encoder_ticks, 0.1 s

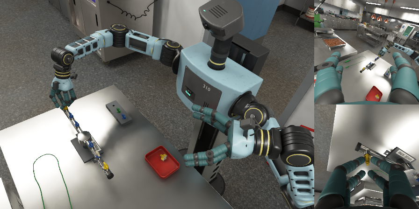R joints 98 68 -94 85 -83 75 76, 560 -382 972, 28 16 -95, -51 86 0, 11, tips 18 -11 131, 19 16 130, -19 10 131, -19 -10 131. L joints 34 64 21 123 -68 71 -80, 415 231 1291, 60 -78 -19, -74 -63 24, 112, tips 19 66 131, 19 -66 131, -19 -66 131, -19 66 131. Torso joints 657. Base. Camera 724 438 1738, -47 -53 -70, -79 61 6
3162,2821,980,3016,1102,2907,2912,11,18,-11,131,19,16,130,-19,10,131,-19,-10,131,2440,2771,2287,3449,1274,2856,1137,112,19,66,131,19,-66,131,-19,-66,131,-19,66,131,657,0,0,2048

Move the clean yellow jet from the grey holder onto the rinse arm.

3188,2861,961,3072,1130,2898,2712,61,19,-39,131,19,42,130,-19,37,131,-19,-37,131,2442,2773,2286,3448,1276,2856,1139,112,19,66,131,19,-66,131,-19,-66,131,-19,66,131,656,0,0,2048
